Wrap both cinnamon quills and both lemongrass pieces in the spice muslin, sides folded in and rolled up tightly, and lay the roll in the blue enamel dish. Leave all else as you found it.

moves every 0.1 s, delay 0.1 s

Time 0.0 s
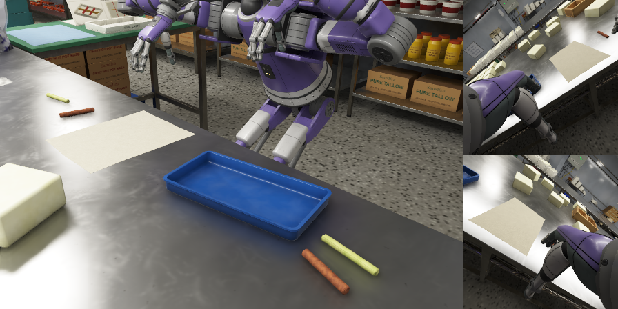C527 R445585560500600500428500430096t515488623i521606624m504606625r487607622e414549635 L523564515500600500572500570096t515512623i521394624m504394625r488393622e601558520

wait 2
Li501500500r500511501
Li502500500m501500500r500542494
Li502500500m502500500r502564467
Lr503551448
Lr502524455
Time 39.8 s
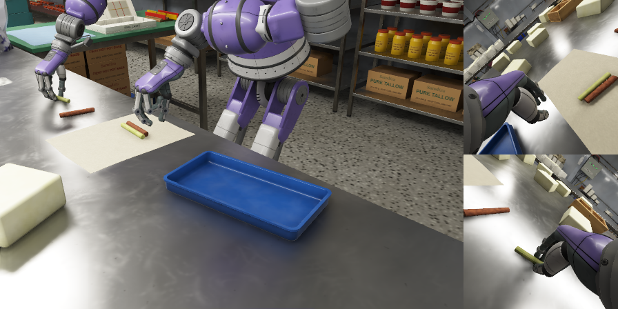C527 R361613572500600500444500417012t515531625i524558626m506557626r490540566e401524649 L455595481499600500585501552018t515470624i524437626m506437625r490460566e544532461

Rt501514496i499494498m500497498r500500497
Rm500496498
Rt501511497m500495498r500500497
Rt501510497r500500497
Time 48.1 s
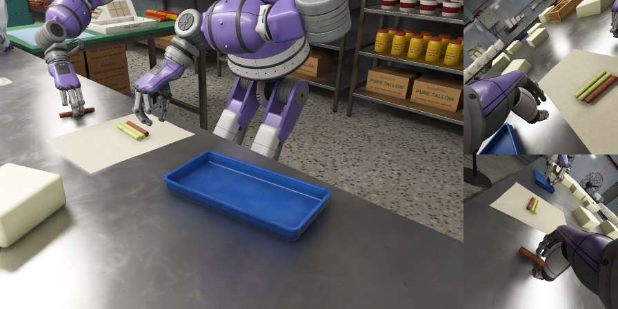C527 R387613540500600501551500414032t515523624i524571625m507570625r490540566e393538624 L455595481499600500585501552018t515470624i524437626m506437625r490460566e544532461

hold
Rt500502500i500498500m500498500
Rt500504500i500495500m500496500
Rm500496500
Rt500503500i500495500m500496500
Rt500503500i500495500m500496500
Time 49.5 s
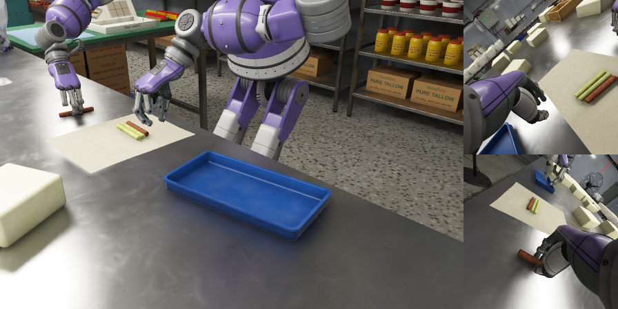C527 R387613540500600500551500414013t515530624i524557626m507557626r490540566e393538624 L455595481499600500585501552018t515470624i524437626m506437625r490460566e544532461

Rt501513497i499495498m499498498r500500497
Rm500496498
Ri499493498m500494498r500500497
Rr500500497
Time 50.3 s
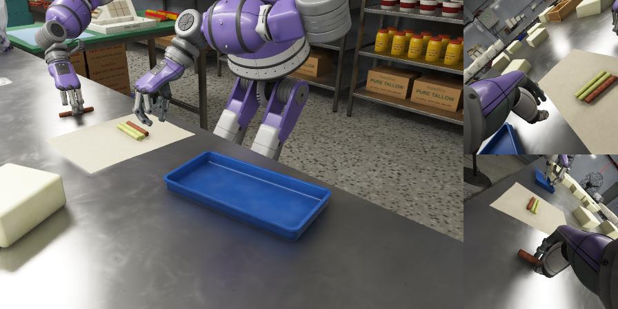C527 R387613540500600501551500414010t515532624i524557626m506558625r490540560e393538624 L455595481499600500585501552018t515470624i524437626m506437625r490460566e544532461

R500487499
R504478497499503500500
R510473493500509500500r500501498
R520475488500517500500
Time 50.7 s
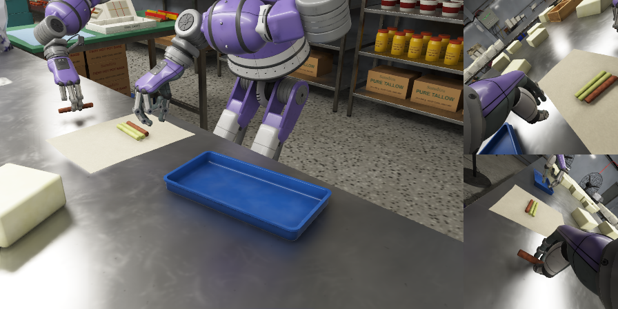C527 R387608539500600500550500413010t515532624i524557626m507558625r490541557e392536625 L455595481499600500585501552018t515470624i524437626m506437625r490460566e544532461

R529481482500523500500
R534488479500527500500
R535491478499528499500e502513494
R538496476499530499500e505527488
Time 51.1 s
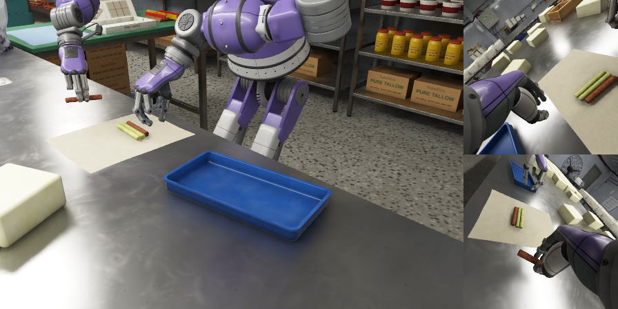C527 R399599532500600501519501402010t515532624i524557626m507558625r490542556e392534626 L455595481499600500585501552018t515470624i524437626m506437625r490460566e544532461

R537499476500532500500
R537499475499533501500
R537500475499533501500
R538502474499533500500
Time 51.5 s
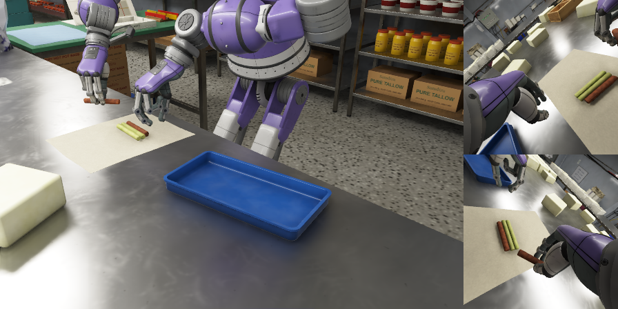C527 R413599524500600501481501402010t515532624i524557626m507558625r490542556e394544619 L455595481499600500585501552018t515470624i524437626m506437625r490460566e544532461

R537505475499533500500
R535510477500531501500
R533514479500528501500e532532447
R525517484500521501500e527523461
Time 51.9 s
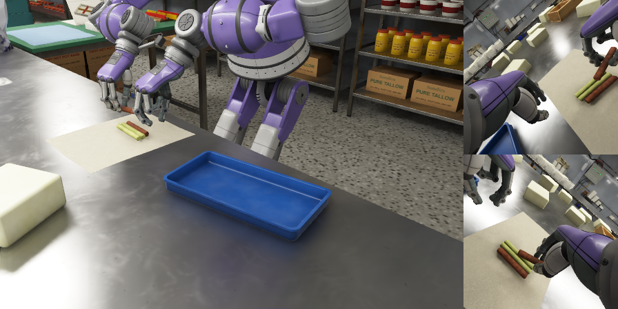C527 R430601512500600499435499424010t515532624i524557626m507558625r490542556e406564593 L455595481499600500585501552018t515470624i524437626m506437625r490460566e544532461

R516519490500513500500e520515478
R507517495500506500500
R502513499
R500507500
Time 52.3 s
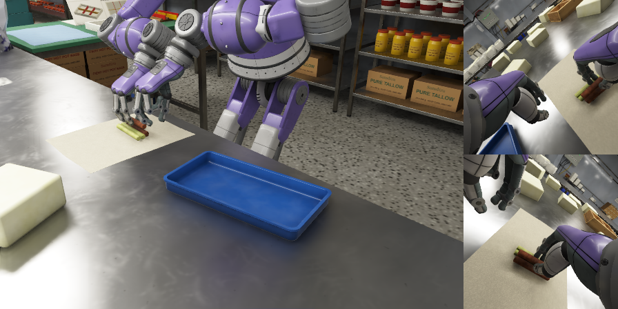C527 R436608508499600499423499436010t515532624i524557626m507558625r490542556e412568587 L455595481499600500585501552018t515470624i524437626m506437625r490460566e544532461

hold
R500500500500500500500
hold
Rt502509497i499495498m499496498r500501500
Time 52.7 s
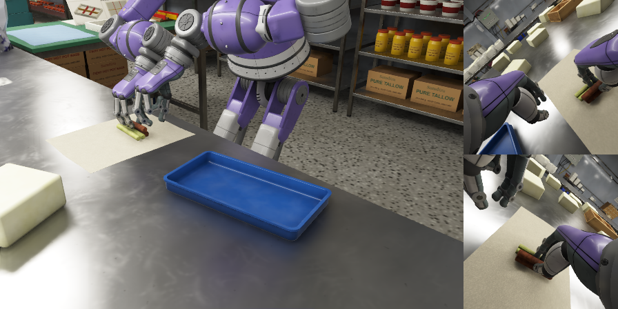C527 R436609509499600499424499436010t515532624i524557626m507558625r490542556e412569587 L455595481499600500585501552018t515470624i524437626m506437625r490460566e544532461

Rt501504499i499498499m500498499
Rt500499500i500501500m500501500r500499500
Ri500501500r500499500
Rt500498500i500502500m500502500
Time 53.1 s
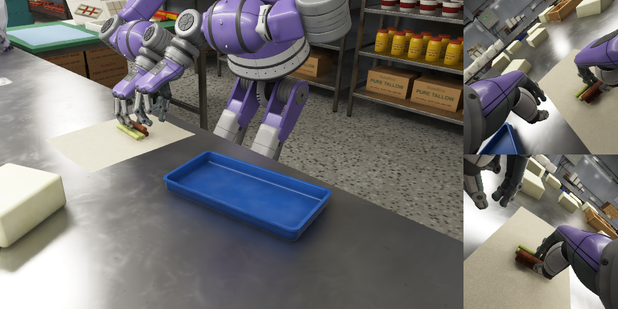C527 R436609509499600499424499436012t515531624i524558626m507558625r490543556e412569587 L455595481499600500585501552018t515470624i524437626m506437625r490460566e544532461

Rt500498500i500502500m500502500
Rt500497500i500503500m500503500
Rt500499500i500505500m500504500r500499503
Rt500501500i500504500r500499505
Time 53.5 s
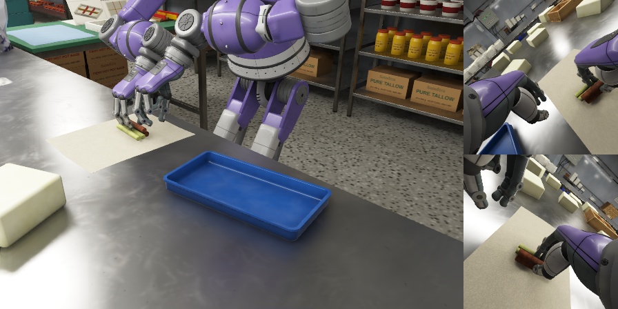C527 R436609509499600499424499436017t515529624i524560626m507561625r490542556e412569587 L455595481499600500585501552018t515470624i524437626m506437625r490460566e544532461

Rr500500507
Rr500499506
Rt500501500r500499505
hold
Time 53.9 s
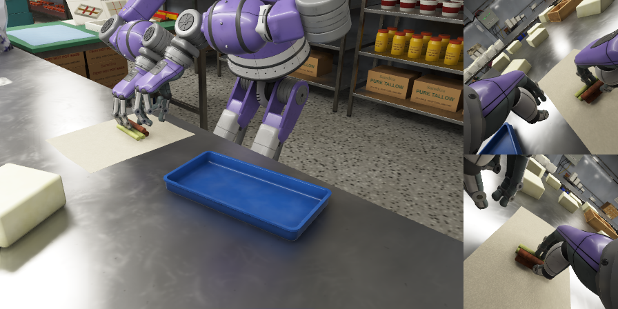C527 R436609509499600499424499436020t515529624i524564626m507564625r490540563e412569587 L455595481499600500585501552018t515470624i524437626m506437625r490460566e544532461

Rr500500502
hold
Rt500498500i500501500m500501500 Lt500501500i500498500m500498500
R500495500t500493500i500507500m500507500 L502501504500503500500t500507500i500493500m500493500
R500489500t500491500i500508500m500508500 L505503510500507500500t500509500i500491500m500491500
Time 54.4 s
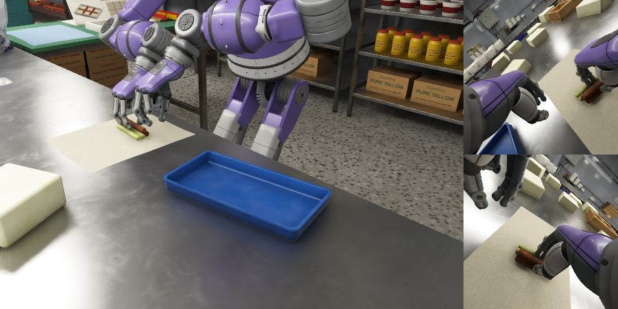C527 R436609509499600499424499436023t515528624i524566626m507566625r490540566e412569587 L455595481499600500586501551022t515472624i524434626m506434625r490460566e544532461

R497481497500498500500 L511506521500515499500t500507500
R492477494501494500500t500497500 L515508531500522499500
R483478489501487500500 L519510538500527499500
R474483482501479500500e477475506 L521512542500529500500e512499503
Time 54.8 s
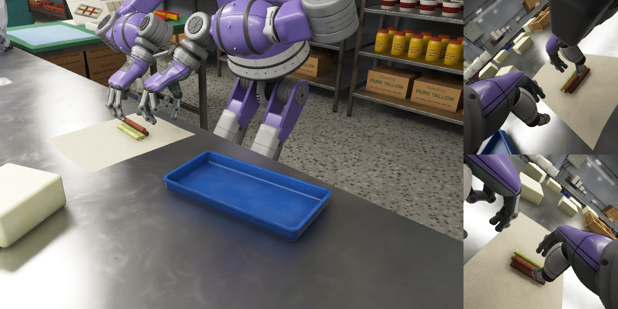C527 R434601507499600500427499431036t515521624i524572626m507572625r490540566e410566586 L460597490500600500595500531036t515478624i524427626m506428625r490460566e547532461

R467489477500474500500e475472509 L519512538500526500500
R464492475500471500500 L515510531501522500500
R463494474500470499500 L510507521501515499500
R465494473500471499500 L505503511500508500500
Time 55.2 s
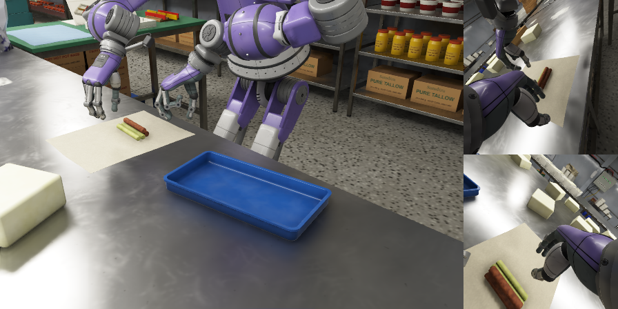C527 R419597497499600501462500408036t515521624i524572626m507572625r490540566e399553589 L468602505500600500600500495036t515479624i524427626m506427625r490460566e551532462

R474497469500475499500 L502501504500503500500
R486501464499479500500
R503507459499485500500
R515511456500490500500
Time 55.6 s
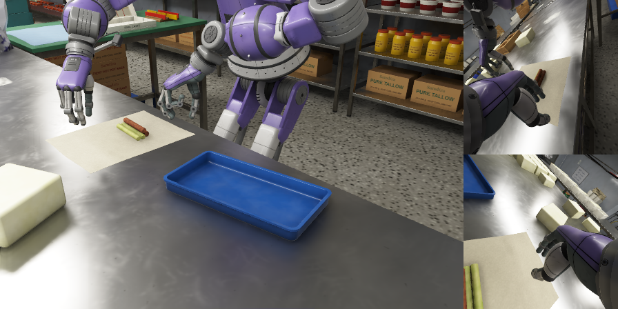C527 R412597482500600500491500400036t515521624i524572626m507572625r490540566e399548580 L468602506500600500600500492036t515479624i524427626m506427625r490460566e551532462

R521512456500492500500e521499457
R521512459499494500500e522498460
R516510467499495501500
R512507477
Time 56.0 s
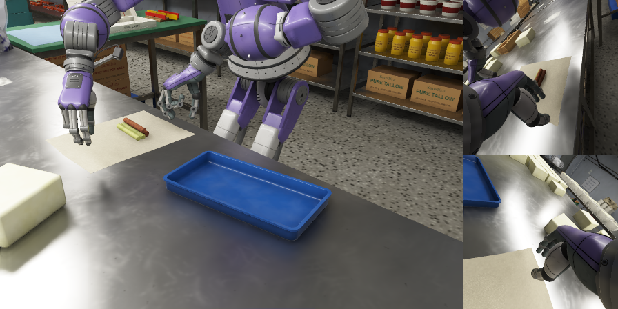C527 R419601467500600500500500400036t515521624i524572626m507572625r490540566e406548567 L468602506500600500600500492036t515479624i524427626m506427625r490460566e551532462

R506503488500498500500
hold
hold
R501501500
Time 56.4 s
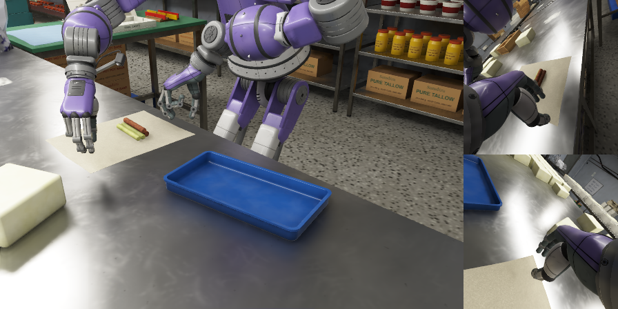C527 R421602463500600501503501400036t515521624i524572626m507572625r490540566e410548560 L468602506500600500600500492036t515479624i524427626m506427625r490460566e551532462

R501501500
hold
L500501500
R500504500 L500505500
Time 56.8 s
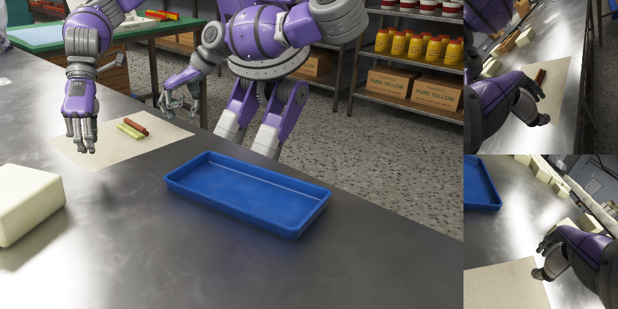C527 R422602463500600500503500400036t515521624i524572626m507572625r490540566e411548560 L468602506500600500600500492036t515479624i524427626m506427625r490460566e551532462

R500510500 L500510500
R501517500 L500517499501499500500
R501521499 L500521499
R501521499500499500500 L500521500
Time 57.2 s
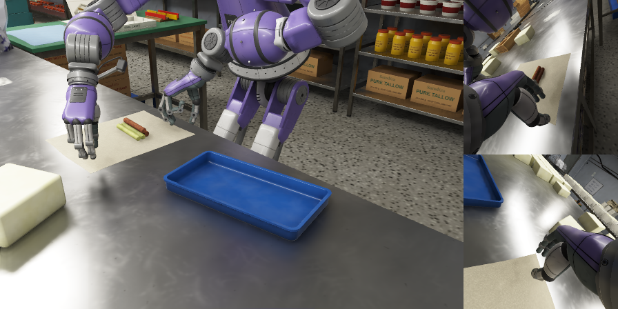C527 R422607463500600501503501400036t515521624i524572626m507572625r490540566e412549560 L468607506500600500600500493036t515479624i524427626m506427625r490460566e551534463

R501517500 L500517500
R501512500 L500513500
R500508500 L500508499
L500505500
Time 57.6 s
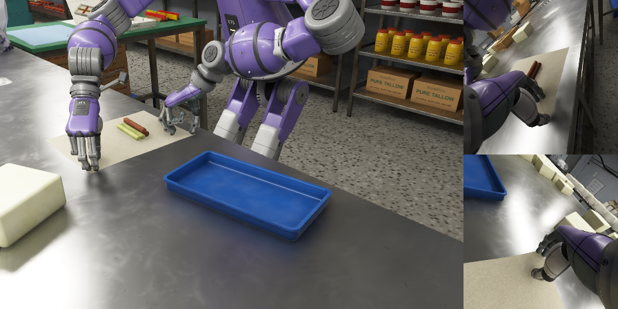C527 R422613462500600500504500400035t515521624i524571625m507572625r490540566e415552559 L468613506500600500600500493036t515479624i524428625m506428625r490460566e550538464

Ri500501500
hold
Rm499501500 L501505500i500499500
Rt500502500i500499500m499499500 Lt501497500i500501500m500501500
R499504502t500505500i500496500m500495500 L500505500500499499500t501494500i500504500m500505500
R499505503 L498505500t501495500
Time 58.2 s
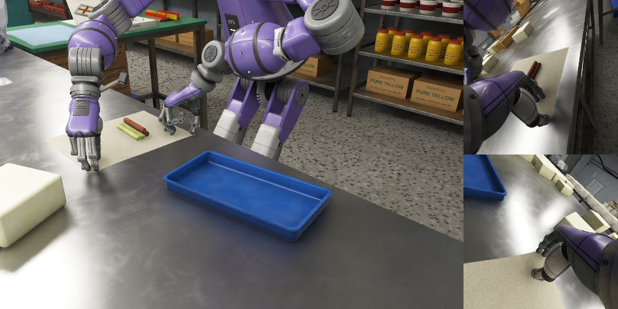C527 R422613462500600500504500400035t515521624i524572625m506572625r490540566e415552559 L468613506500600500600500493036t514479624i524428625m506428625r490460566e550538464

R499505504t500505500i500495500m500495500 L497505500500500499500t501495500i500504500m500504500
R499505504t500505500i500496500m500495500 L497505499t500495500i500504500m500505500
R499505504t500505500i500496500m500495500 L497505499i500504500
R499505505t500504500i500496500m500495500 L497505499t500494499i500504500m500504500
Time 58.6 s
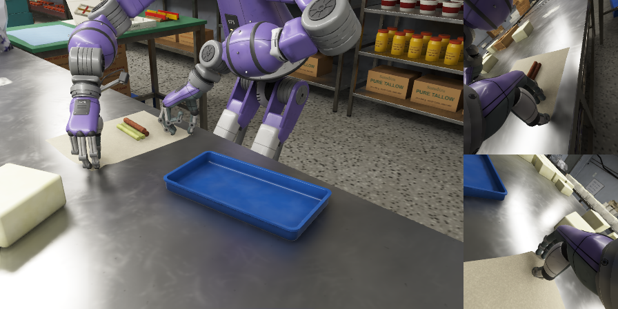C527 R422613464500600500504500400025t515525624i524566625m506566625r490540566e414553560 L467613506501600501600499493029t515478625i524433625m506434625r490460566e548538463

R499505505t500505500i500496500m500495500 L496505499t500493499i500504500m500505500
R499505505t500504500i500496500m500495500 L496505499i500504500
R499505505t500504500i500496500m500495500 L497505499t501495500m500504500
R499505504t500504500i500496500m500495500 L497505499t501495500i500503500m500504500
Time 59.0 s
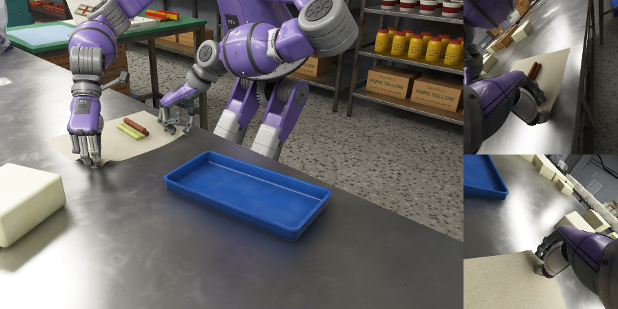C527 R422613465500600500504500400014t515531624i524561625m506559625r490540566e413553562 L465613506501600501600499493020t514474624i523439625m506440625r490460566e547539463

R499505504t500503500i500496500m500495500 L496505499i500503501m500504501
R499505505t500503500i500496500m500495500 L496505499t501494500m500504501
Rt500503500i500496500m500495500 L497505499t501493499i500503500m500504500
Rt500503500i500496500m500496500 Lt500493500i501504500m500505500
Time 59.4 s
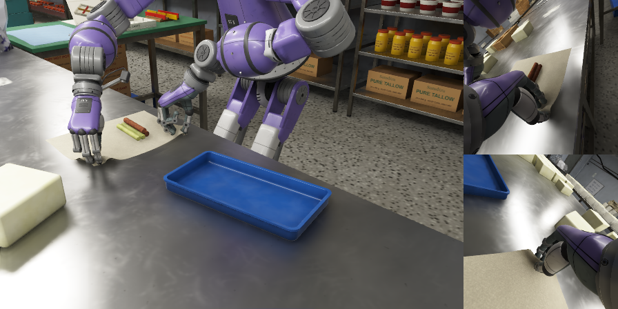C527 R422613466500600500504500400003t515536624i524555625m506553625r490540566e412554564 L464613506501600501600499493013t515473625i523444625m506445625r490460566e546539463

Rt500503501i500497501m500496501 Lt500492499m500505500
Ri500496500m500496500 Li500504501m500505500
Rt500499500i500495499m500500499 Lt500492499i500504500m500505500
Rt500506498i499497499m500497498 Li500505499
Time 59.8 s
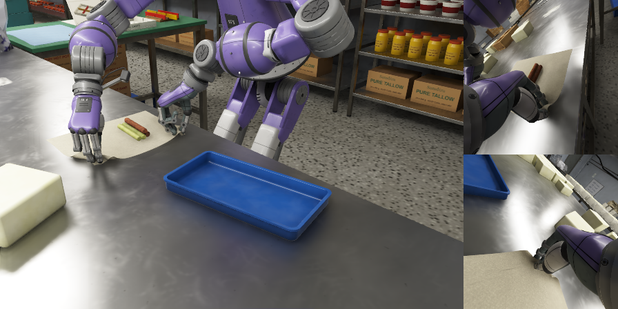C527 R422613467500600500504500400000t515537625i524552626m506550626r490540566e412554564 L464613506501600500600499493004t515468625i524448625m506450625r490460566e545539463

Rt501513496i498494498m499493497r500500498 Lt500495500
Rt502519494i497492497m499489496r500500497 Lt500494500
Rt502521492i497490496m498489495 Lt500493500
Rr500500497 Lt500492500
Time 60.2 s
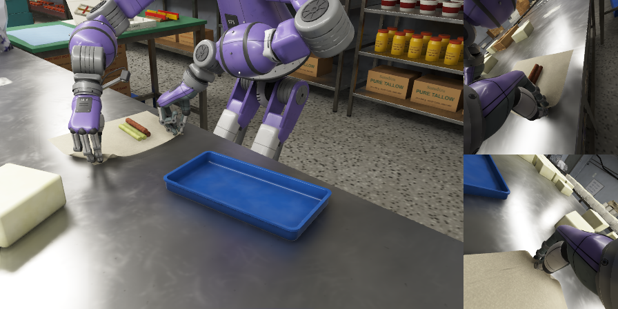C527 R422613467500600500504500400000t515538625i524550625m507549626r490540564e412554564 L463613506501600500600499493000t515465625i524452625m506453626r490460566e545539463

Rt502521492r500500497 Lt500491499m500501499
Lt501489497i499502500m500504498
Rr500500497 Lt502482494i497506498m499508496r500499498
Lt502476490i496509496m499511494r500500497
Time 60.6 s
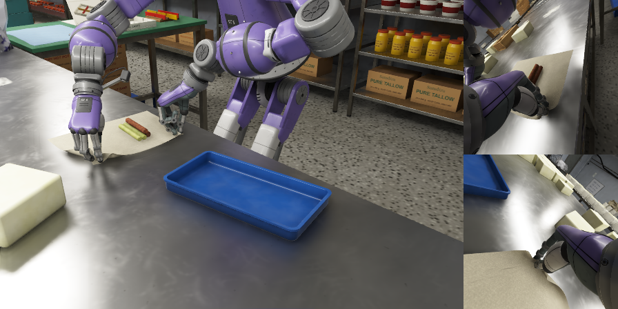C527 R422613467500600500504500400000t515539625i523550625m503546625r490540561e412554564 L464613506501600500600499493000t515463626i525451625m506451626r490460566e545539463

Rr500501497 Lt502475490i497509496r500500497
Lr500500497
Rr500501498 Li497510496r500500497
Rr500501499 Lt503477491
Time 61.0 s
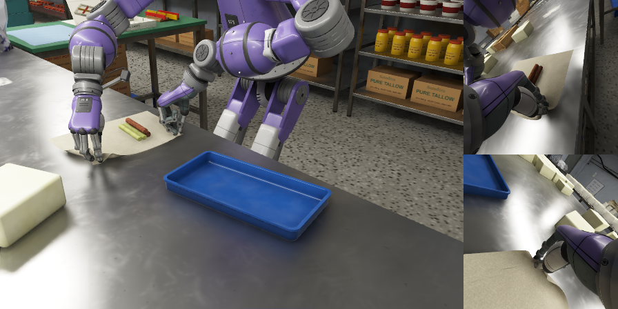C527 R422613467500600500504500400000t515539625i523550625m503546625r490541558e412554564 L463613506501600500600499493000t514461625i524451625m505452626r490460562e545539463

Rr500501499 Lr500499497
Rr500501499
R499504500r500501499 L500505499r500499497
R499502501 L500502499
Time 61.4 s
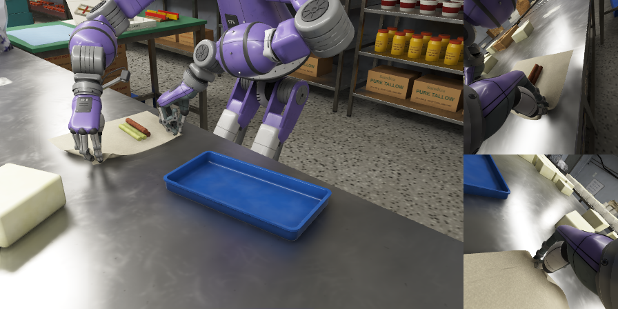C527 R422613467500600500504500400000t515539625i523550625m503546625r490542556e412554564 L463613506501600500600499493000t514461625i524452625m505452626r490459558e545539463

R499498501 L499499499r500499498
R499492502 L498493500e498494498
R500487502 L498488501r500499499e497492497
R500488502 L498489502
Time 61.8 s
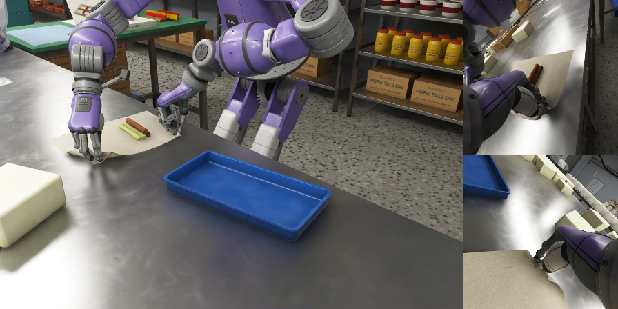C527 R422612467500600501504501400000t515540624i523550626m503546625r490543556e411553564 L463612506501600500600499493000t514461625i524452625m505452626r490458556e545539463

R501493502 L499494501
R500496500 L499496500
hold
hold
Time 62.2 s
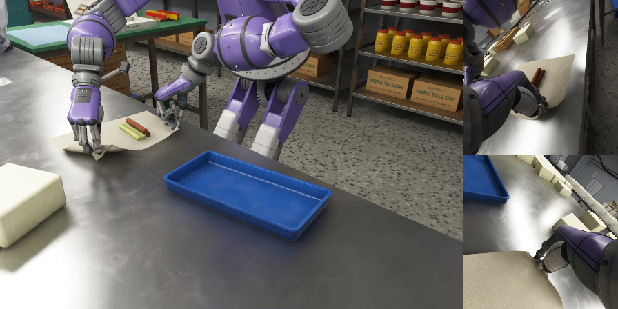C527 R422608468500600500504500400000t515540624i523550626m503546625r490543556e409552565 L462608507501600500600499493000t514461625i524452625m505452626r490457556e544537462

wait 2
R499500501500497500500 L499500501500504500500
R499498503500493500500 L497498502500510500500
R497496505500486500500 L493496505500519500500
R497495506500481500500 L491495506500525500500
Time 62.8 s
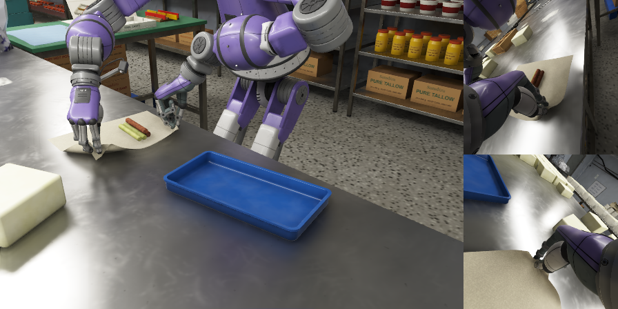C527 R422608468500600501508501400000t515540624i523550626m503546625r490543556e409552565 L462608507501600500599499487000t514461625i524452625m505452626r490457556e544536462

R496494507500477500500 L490494507500530500500
R496494509500476500500 L489493507500532501500e466468492
R495495508500477500500 L488495508500533501500e458464494
R494498508500479500500 L488498508500532500500e459473498
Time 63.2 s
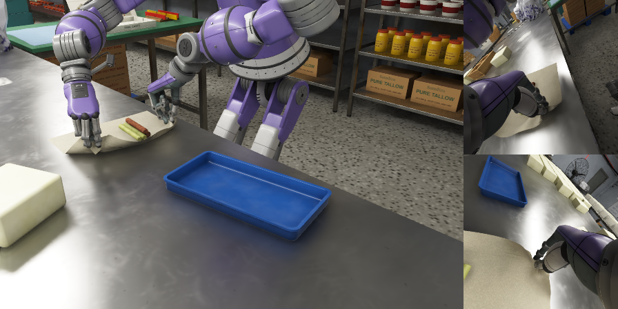C527 R420605472500600500541500409000t515540624i523550625m503546625r490543556e407549566 L458605510500600500583500445000t514461625i524452625m505452626r490457556e530523458

R494502507500481500500 L488502510500532500500e465491502
R493507507500483500500 L490506512500532500500e470508505
R493512506501485500500 L492511512500531500500e474517506
R492516505501487500500 L494515511500529499500
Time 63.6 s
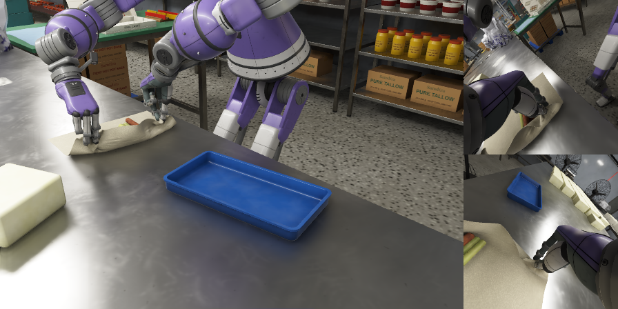C527 R418606474500600500560500420000t515540624i523550625m503546625r490543556e408548564 L453606513500600499556499417000t514461625i524452625m504452626r490457556e519521459

R493514504500490500500 L496514509501522500500
R495510502500494500500 L498510506501515500500
R498506501 L500506503500508500500
R500502500500499501500
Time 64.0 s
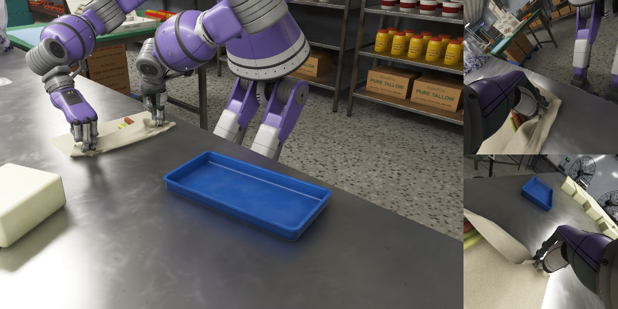C527 R415611476500600500571500430000t515540624i523550625m503546625r490543556e411549561 L451611517500600500527500404000t514461625i524452625m504452626r490457556e511528461

hold
hold
hold
hold
Rt502516493i498493497m503495496r500500501 Lt503481492i498506497m501508495r500500501
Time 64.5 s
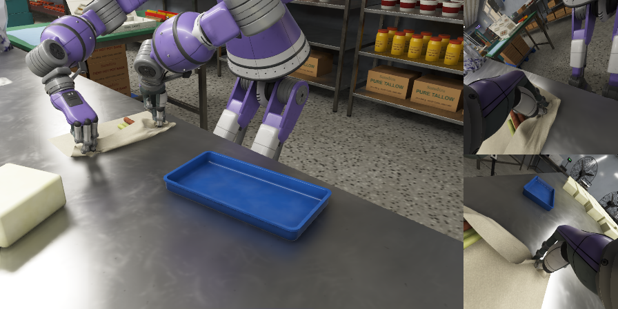C527 R415612476499600500572501431000t515540624i523550625m503546625r490543556e411549560 L452612517500600500525500403000t514461625i524452625m504452626r490457556e511529462

Rt501503498i501507501m503506500r500499504 Lt502495497i501492502m502495499r500501504
Rt500487500i501516501m502520501r500499505 Lt501512499i501481501m501481500r500501505
Rt499481501i500521500m500521501r500497507 Lt500518500i500477501m500477500r500503507
Rt499479501m500517500r500498507 Lt500519500i500481499m499480500r500502507
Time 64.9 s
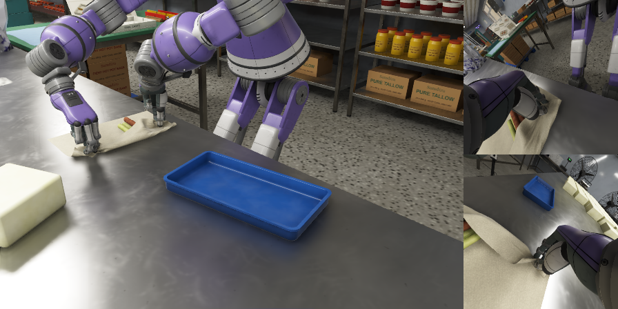C527 R415612476499600500572501431008t516535624i524560626m506558625r490542560e411549560 L452612517500600500525500403008t515465624i524442627m507441625r490458560e511529462

Rt500490500m501511500r500499505 Lt500510500m500491500r500501505
Rm501505500
Li500500499
hold
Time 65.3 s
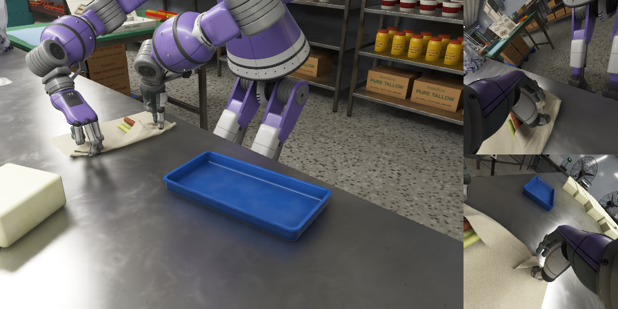C527 R415612476499600500572501431037t515521624i524573626m507572625r490540566e411549560 L452612517500600500525500403037t515479624i524428625m506427626r490460566e511529462

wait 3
R500499500 L500499500
R500498500 L500497500
R499491501 L500491499
R498482502500501500500 L501482499500499500500
R495474509500504500500e482491518 L503474496500494500500e511481494
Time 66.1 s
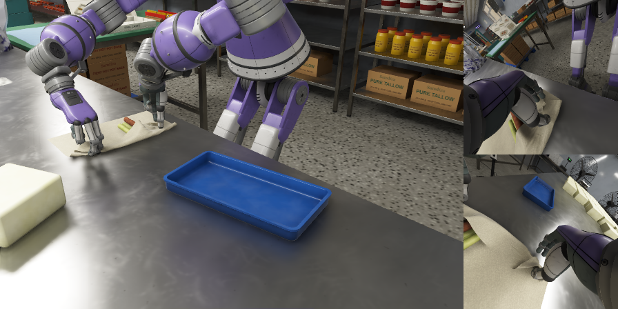C527 R415609476499600500572501431037t515521624i524573626m507572625r490540566e410548562 L452609517500600500525500403037t515479624i524428625m506427626r490460566e512527461

R490473521500508499500e474492532 L507472492500487500500e520476492
R483477534500513499500e470495547 L512476487500479500500
R477483543500517499500e471497557 L516483483500473500500
R477487550500519499500 L515487480500470500500
